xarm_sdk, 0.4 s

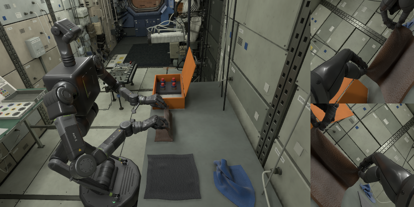R 499 -109 101, 83 -2 -55, 53 29 79, 0, tips 17 42 122, 24 58 125, 6 56 125, -10 43 56, -22 42 51. L 494 96 101, 84 -2 -54, -49 39 -78, 0, tips 15 -37 125, 25 -49 125, 8 -49 126, -10 -43 56, -22 -42 51. Base. Camera 531 -920 797, -8 83 -55, 100 5 -7
right.set_servo_cartesian([498.8, -108.9, 100.8, 124.7, 14.8, 98.7])
right.set_gripper_position(1)
right.move_thumb(16.7, 41.8, 122.3)
right.move_index(24.0, 57.6, 125.0)
right.move_middle(6.0, 56.3, 124.9)
right.move_ring(-10.4, 42.6, 55.9)
right.move_little(-21.9, 41.6, 51.0)
left.set_servo_cartesian([493.7, 95.6, 101.5, -124.9, 18.4, -103.7])
left.set_gripper_position(0)
left.move_thumb(15.2, -36.8, 124.9)
left.move_index(25.4, -48.9, 125.3)
left.move_middle(7.6, -48.6, 125.8)
left.move_ring(-10.2, -43.3, 55.9)
left.move_little(-21.9, -41.9, 50.9)
base.move(0.0, 0.0, 0.0)

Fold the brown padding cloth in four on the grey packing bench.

right.set_servo_cartesian([477.3, -108.5, 69.2, 121.6, 15.5, 97.9])
right.set_gripper_position(0)
right.move_thumb(17.2, 56.5, 116.3)
right.move_index(22.0, 47.8, 121.2)
right.move_middle(5.3, 47.9, 120.9)
right.move_ring(-10.7, 43.0, 55.7)
right.move_little(-21.3, 40.9, 51.3)
left.set_servo_cartesian([473.4, 95.6, 71.0, -121.8, 19.0, -102.7])
left.move_thumb(17.3, -60.9, 115.1)
left.move_index(20.2, -37.3, 120.0)
left.move_middle(4.6, -36.9, 119.0)
left.move_ring(-10.2, -43.7, 55.3)
left.move_little(-21.5, -41.7, 51.4)
base.move(-0.1, 0.1, 0.0)
